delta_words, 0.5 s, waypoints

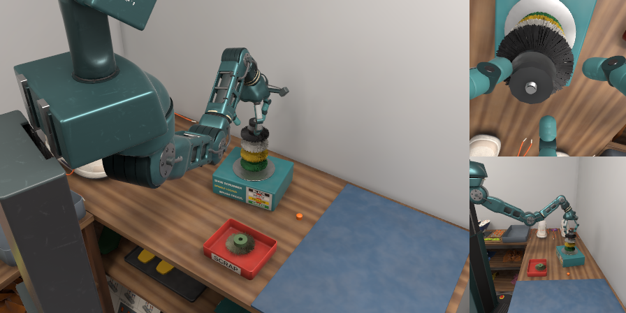R 55 790 1228, 0 100 0, -70 0 -72, 72, tips 0 -45 152, 38 22 152, -38 22 152. Base. Camera 1839, 0 60 80, 100 0 0

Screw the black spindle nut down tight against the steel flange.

R left 1 near 25 tipaway 0 open 1t500500500i500500500m500500500 B500500500
